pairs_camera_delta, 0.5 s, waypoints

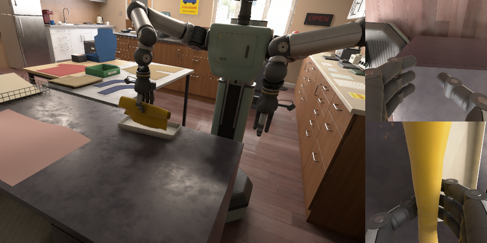R -180 -60 973, -8 89 45, 31 -41 86, 7, tips 0 -11 143, 23 15 146, 0 14 146, -23 14 146. L 311 32 845, -6 89 45, -44 38 -81, 30, tips 0 25 145, 23 -23 147, 0 -23 146, -23 -23 147. Base. Camera 527, 8 -89 -44

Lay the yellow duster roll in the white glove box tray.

R: position x=+1 y=-1 z=-1 rotation rx=-0.1 ry=+0.7 rz=+0.6 grip=-7 thumb thumb_x=+0 thumb_y=+17 thumb_z=-9 index index_x=+0 index_y=-10 index_z=-3 middle middle_x=+0 middle_y=-11 middle_z=-4 ring ring_x=+0 ring_y=-10 ring_z=-4 | L: position x=+0 y=+1 z=+0 rotation rx=+0.0 ry=+0.0 rz=+0.1 grip=-1 thumb thumb_x=+0 thumb_y=+0 thumb_z=+0 index index_x=+0 index_y=+0 index_z=+0 middle middle_x=+0 middle_y=+0 middle_z=+0 ring ring_x=+0 ring_y=+0 ring_z=+0 | base forward=+0 left=+0 turn_left=+0.0
